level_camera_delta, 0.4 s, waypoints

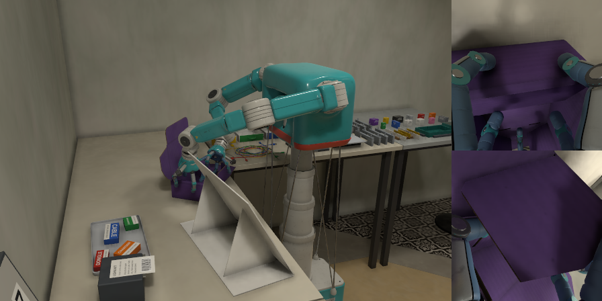R -80 676 1622, -35 54 -76, -22 -84 -50, 64, tips 0 -38 120, 93 0 110, 0 40 123, -90 0 114. L -153 652 1448, -9 96 27, -92 2 -39, 87, tips 0 50 123, 50 0 123, 0 -50 123, -49 0 123. Base. Camera 1538, 0 34 94, 100 1 0

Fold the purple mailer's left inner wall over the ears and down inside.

R497501494500495499519t500480501i499500501m500500500r503500502 L499501500500500500499t500499499i500500500m500500500r499500500 B500500500
